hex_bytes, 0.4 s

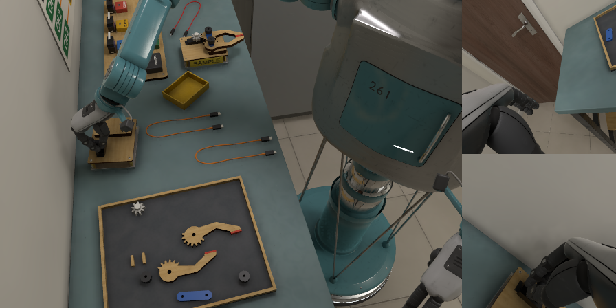R -317 746 565, 0 100 0, -100 0 -7, 0, tips 15 41 124, 24 50 125, 7 50 125. L 317 664 196, 0 100 0, 62 0 79, 96, tips 15 12 123, 21 -106 124, 4 -106 125. Base. Camera 814, 0 81 58, 100 0 0

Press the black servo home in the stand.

8048048AE800800800FFF8048347F87FA7ED8017F57EB801800800800800800800000800800800800800800800800800800800800
